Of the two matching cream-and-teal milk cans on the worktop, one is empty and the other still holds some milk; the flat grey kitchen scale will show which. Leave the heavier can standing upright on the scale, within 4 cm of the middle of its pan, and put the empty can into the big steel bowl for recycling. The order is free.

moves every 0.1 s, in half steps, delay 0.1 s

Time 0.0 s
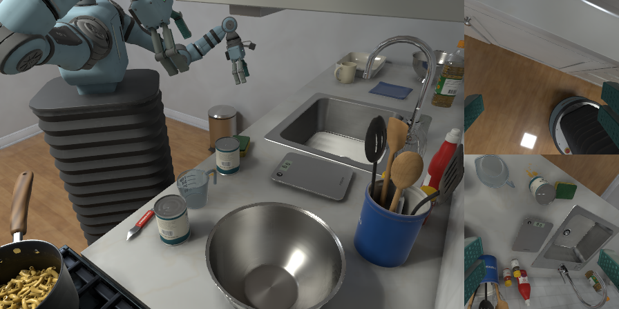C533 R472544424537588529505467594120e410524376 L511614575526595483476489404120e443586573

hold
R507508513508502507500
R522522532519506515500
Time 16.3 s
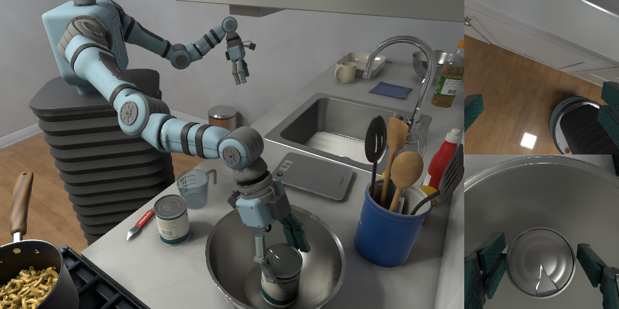C533 R522618344534589469433500426088e452568395 L511614575526595483476489404120e443586573

hold
hold
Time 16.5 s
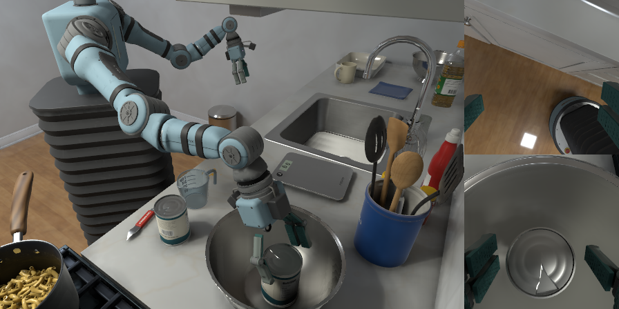C533 R522618344534589469433500426097e452568395 L511614575526595483476489404120e443586573

R496488504
R491466507
R487440511500502500500
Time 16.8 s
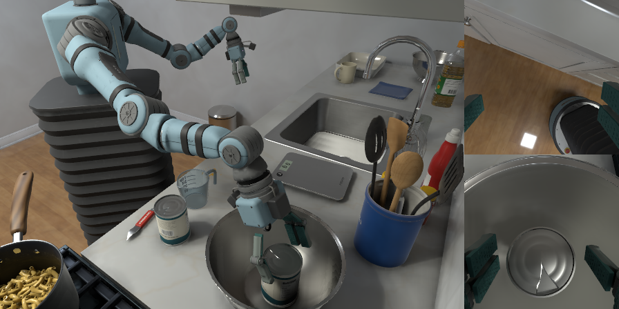C533 R521617344534589469433500426097e451568395 L511614575526595483476489404120e443586573

R483418515500506500500
R479418519500512500500
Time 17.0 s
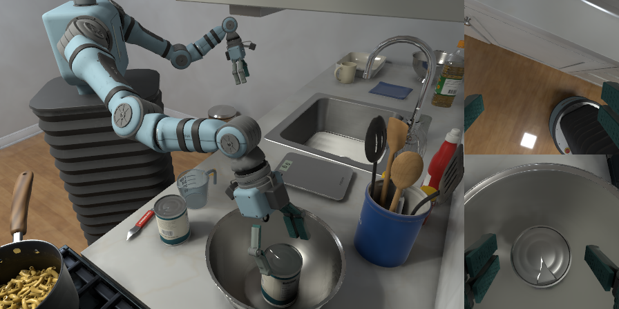C533 R520611345534589469433500426097e449568392 L511614575526595483476489404120e443586573

R472432520500518500500
R466458524500522498500
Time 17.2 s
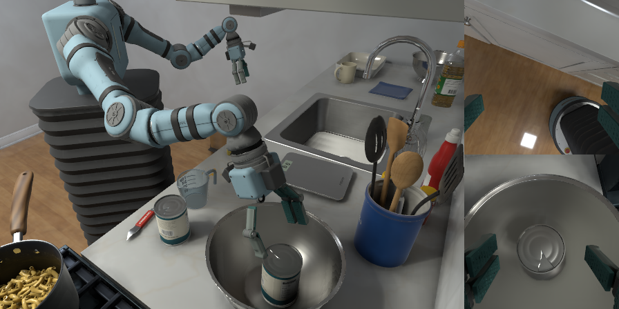C533 R518602347533588467430500429097e446567390 L511614575526595483476489404120e443586573

R458482529500522498500
R451498537500522500500
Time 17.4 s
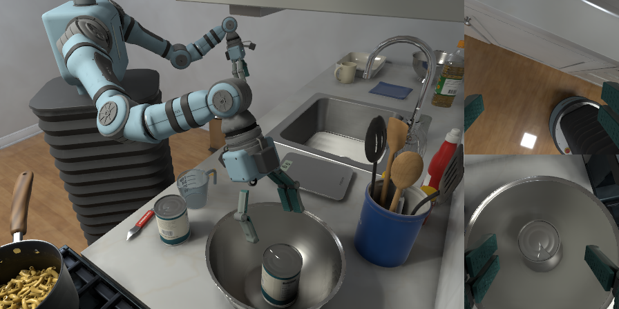C533 R515597349531588464424500435097e443567388 L511614575526595483476489404120e443586573

R449504540502522500500
R449508542502524500500
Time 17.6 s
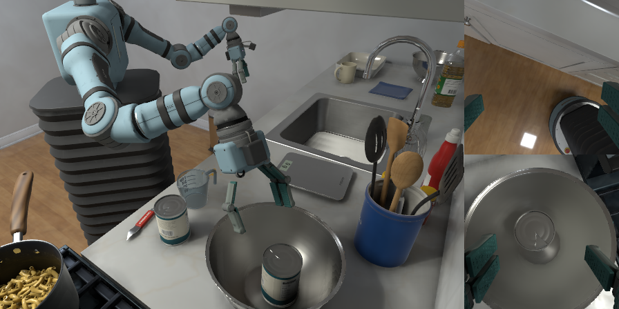C533 R510597353529587460419500441097e437566384 L511614575526595483476489404120e443586573

R449512546502526502500
R451514547502526502500
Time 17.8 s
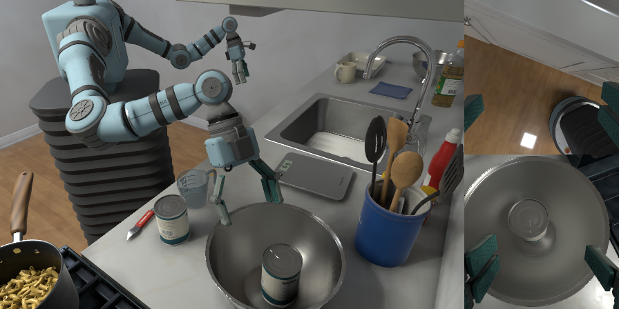C533 R504598357526587458414500448097e432564381 L511614575526595483476489404120e443586573

R448518550500528500500
R442524550500530500500
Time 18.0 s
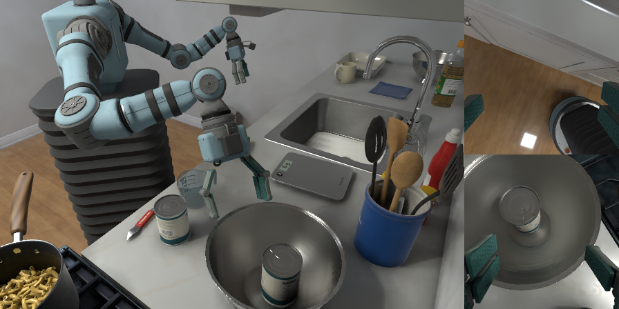C533 R500599362522586455410500457097e429562379 L511614575526595483476489404120e443586573

R438528550500532502500
R432528549500534502500
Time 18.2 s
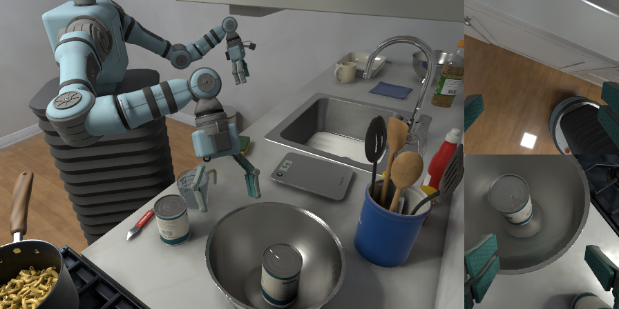C533 R494601368518586452406501466097e426559378 L511614575526595483476489404120e443586573

R429530545500536502500
R425532541502534502500
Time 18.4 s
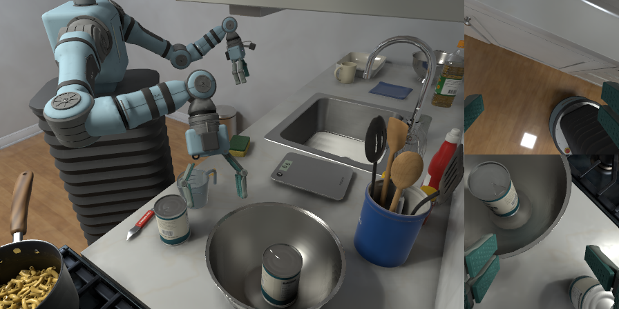C533 R487604373512585449402501478097e425560378 L511614575526595483476489404120e443586573

R423534541502530502500
R425532541500526502500
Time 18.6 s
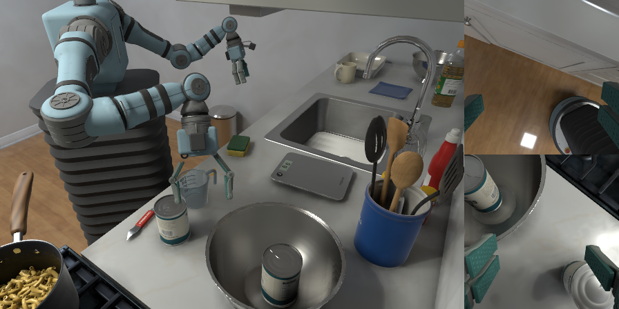C533 R480608377506585448401501490097e424559377 L511614575526595483476489404120e443586573

R433526539500520504500
R443518536502514504500
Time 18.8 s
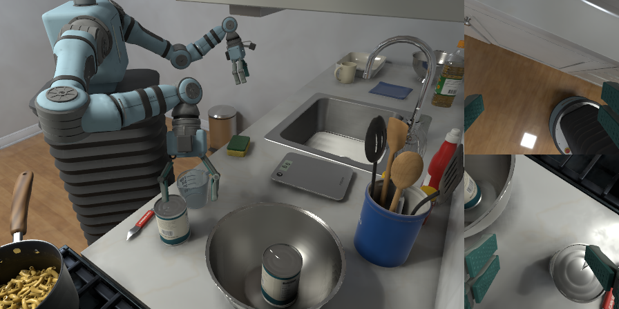C533 R472611381502584446400502499097e422557376 L511614575526595483476489404120e443586573

R454514531
R470508520
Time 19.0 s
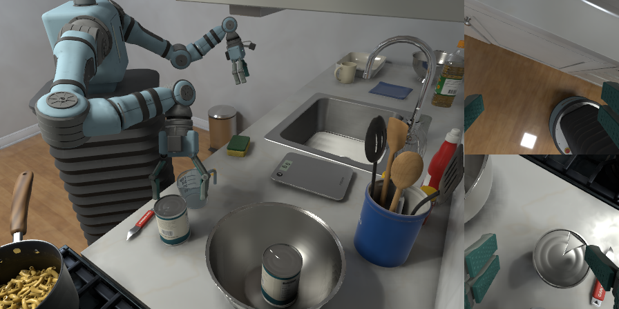C533 R466613385499584446400501504097e421559377 L511614575526595483476489404120e443586573

R485502509502502502500
hold
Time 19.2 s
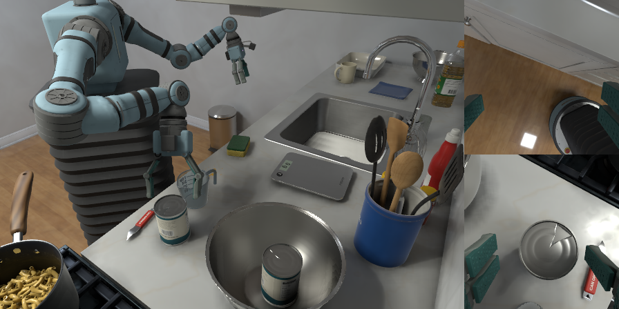C533 R462614388498584446400501505097e421558376 L511614575526595483476489404120e443586573

R500500500
hold
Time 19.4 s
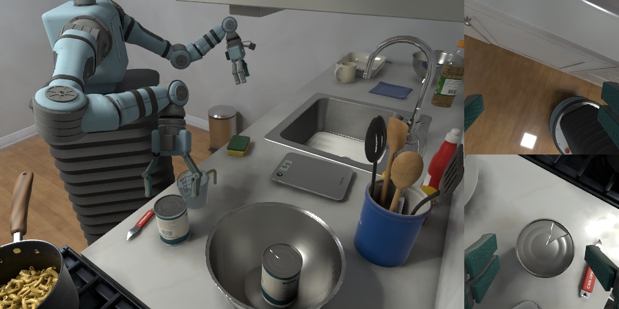C533 R461614388497585447400500505097e421556376 L511614575526595483476489404120e443586573

hold
R498516494500500500513
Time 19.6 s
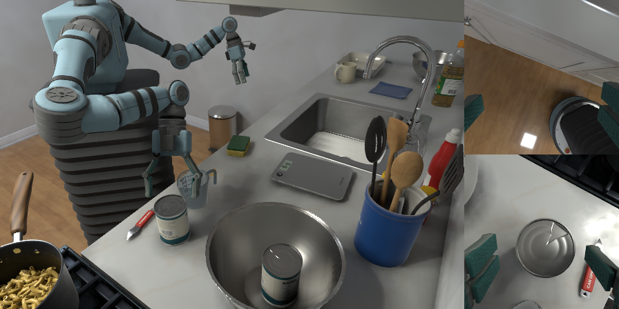C533 R462614388497585447400500506097e421557376 L511614575526595483476489404120e443586573

R497532490
R497542486
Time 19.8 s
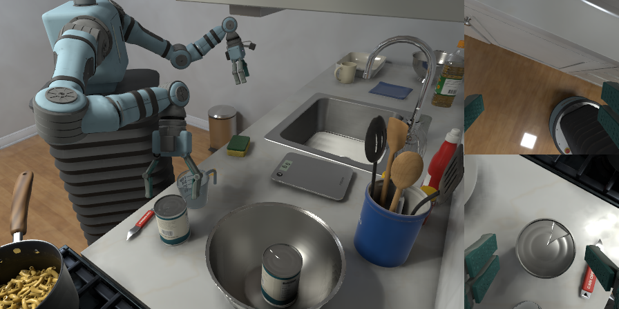C533 R462616387497585447400500506100e421557376 L511614575526595483476489404120e443586573

R497546486
R497538488
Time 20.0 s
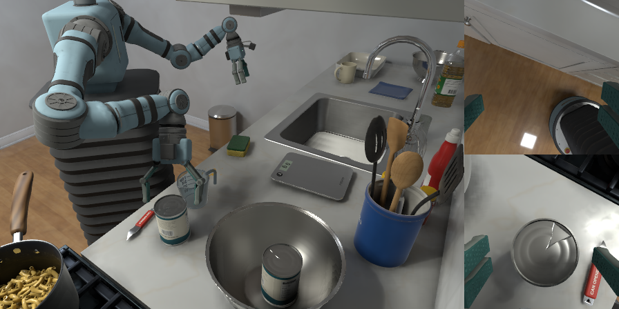C533 R461620386497585447400500506110e419561377 L511614575526595483476489404120e443586573

R499530490
R498522494
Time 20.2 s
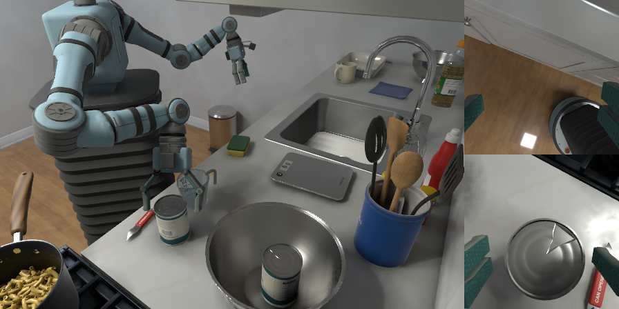C533 R461625384497585447400500506110e417565377 L511614575526595483476489404120e443586573

R498516496
hold
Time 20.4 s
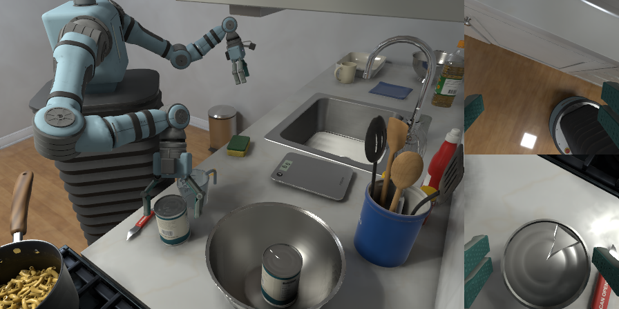C533 R461627383497585447400500506110e416567378 L511614575526595483476489404120e443586573

R500502500
hold
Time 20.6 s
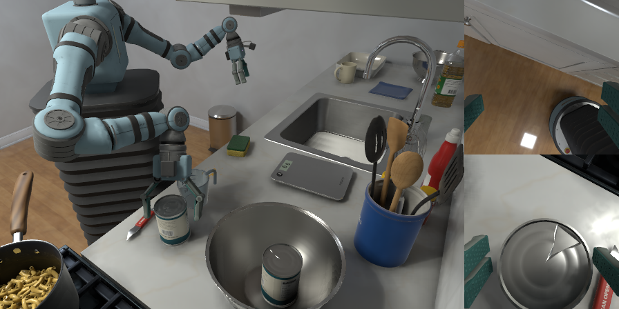C533 R461628383497585447400500506110e415568378 L511614575526595483476489404120e443586573

R500500500
R500500500502500500460
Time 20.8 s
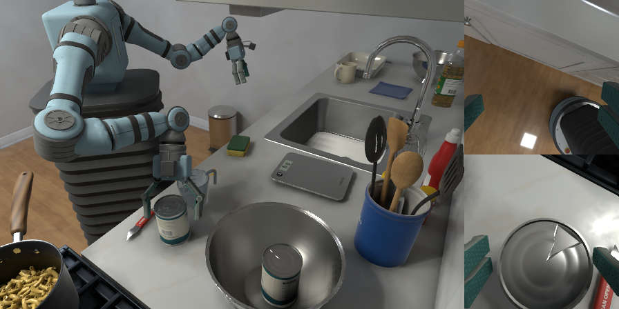C533 R461628383497585447400500506110e415568378 L511614575526595483476489404120e443586573

hold
hold
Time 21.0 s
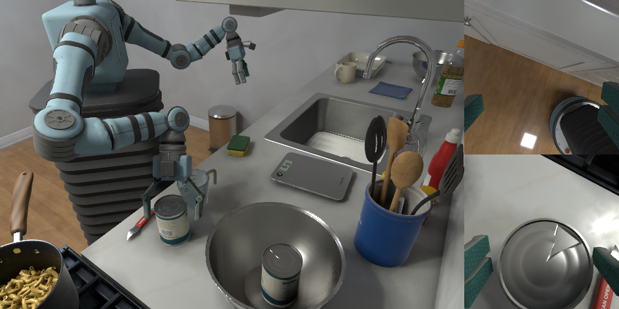C533 R461628383497585447400500506106e415567378 L511614575526595483476489404120e443586573

hold
hold
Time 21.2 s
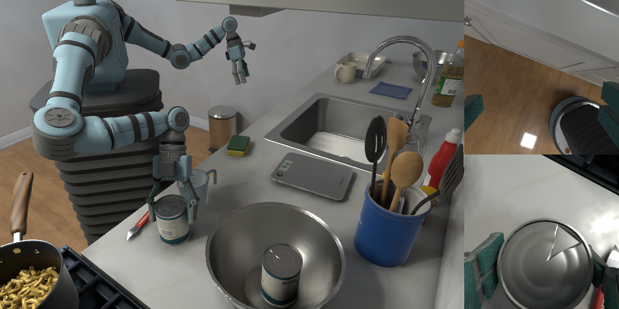C533 R461628383497585448400500506074e416567378 L511614575526595483476489404120e443586573

hold
R500496500
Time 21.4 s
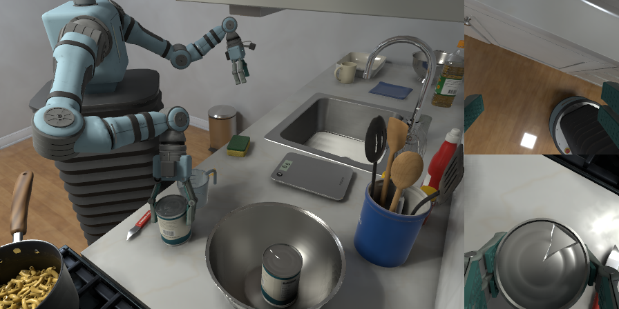C533 R461628383497585448400500506074e416567378 L511614575526595483476489404120e443586573

R508480501500498498500
R518466501500492498500
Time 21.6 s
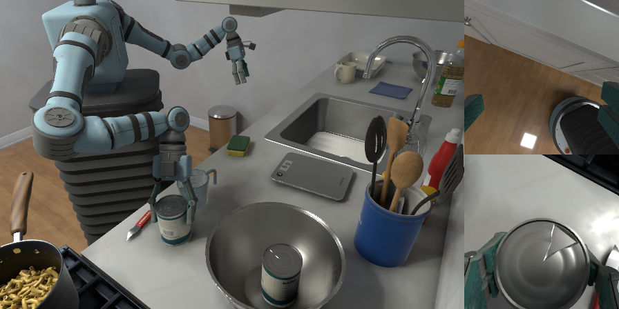C533 R461628383497585448400500506074e416566378 L511614575526595483476489404120e443586573

R542464507500480496500
R563472513502470494500
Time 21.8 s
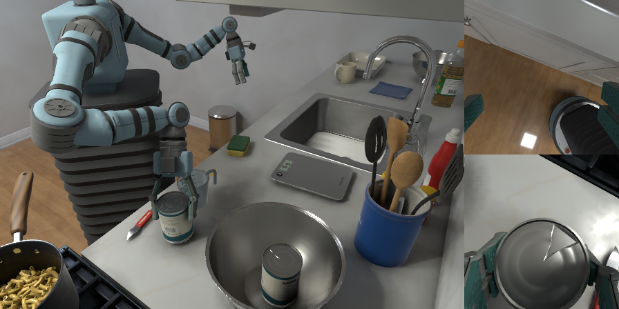C533 R463625383499585448400501503074e418560376 L511614575526595483476489404120e443586573

R577476520503464492500
R577482524501462492500
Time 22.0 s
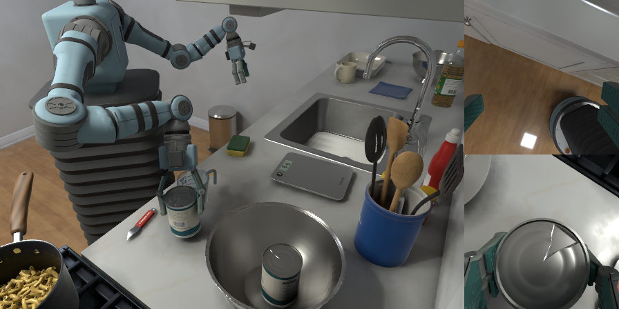C533 R469621384506586449400502493074e419563377 L511614575526595483476489404120e443586573

R576482528499462492500
R578482534498464494500
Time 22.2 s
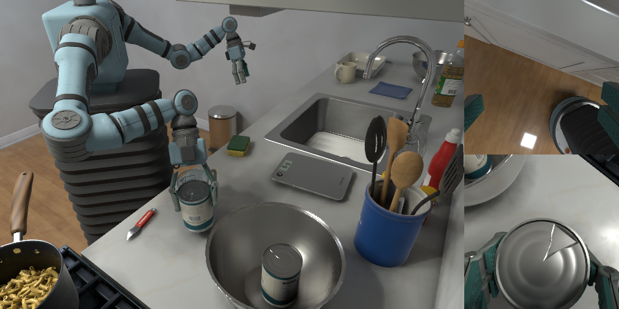C533 R477619387514586451402504479074e420571380 L511614575526595483476489404120e443586573

R577484540498464494500
R581484546498462494500
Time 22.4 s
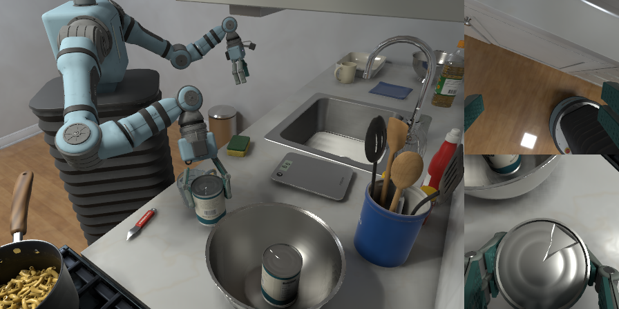C533 R485617390522586454406506467074e423580385 L511614575526595483476489404120e443586573

R583484548498460496500
R585484548498460496500
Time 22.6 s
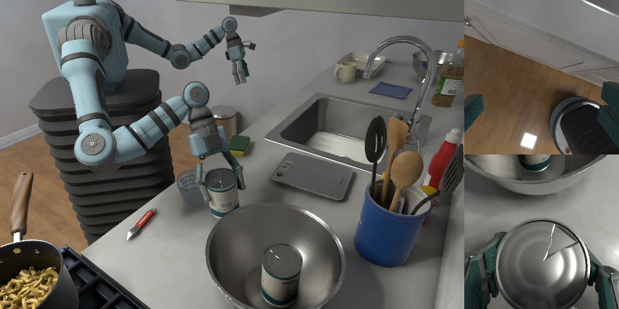C533 R494616395529586457411507454074e428587392 L511614575526595483476489404120e443587573

R587486550498462496500
R586488554498462496500
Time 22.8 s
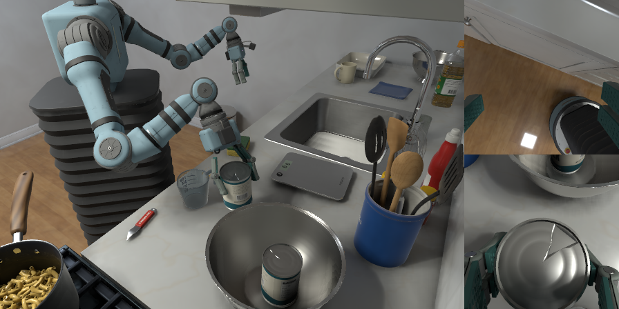C533 R502614399535585461419507442074e433592399 L511614575526595483476489403120e443587573

R588488556498460498500
R586490556498460498500
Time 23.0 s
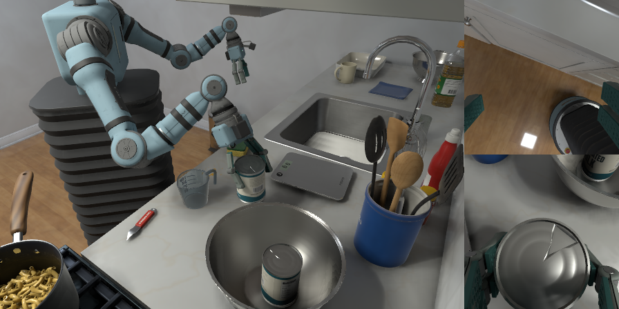C533 R512613405540585466427507432074e440595407 L511614575526595483476489403120e443587573

R586490558498462498500
R586490558496462498500
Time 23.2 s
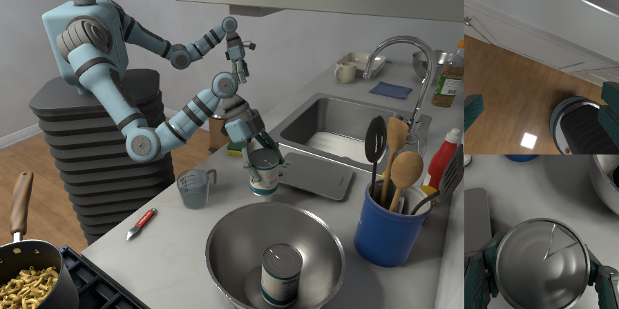C533 R521612411544585472438506422074e446596415 L511614575526595483476489403120e443587573

R586490558496462500500
R586490558496460500500
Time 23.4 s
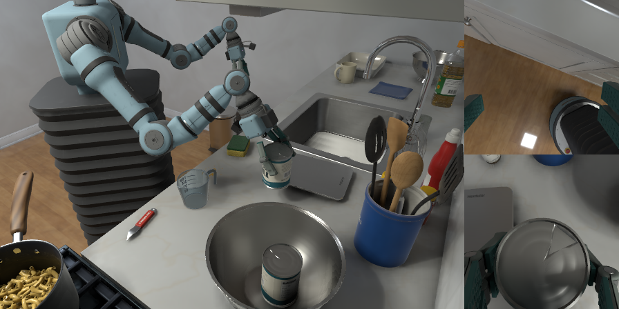C533 R530612417547585477449505414074e452595422 L511614575526595483476489403120e443587573

R588490558498460498500
R586492558498462498500
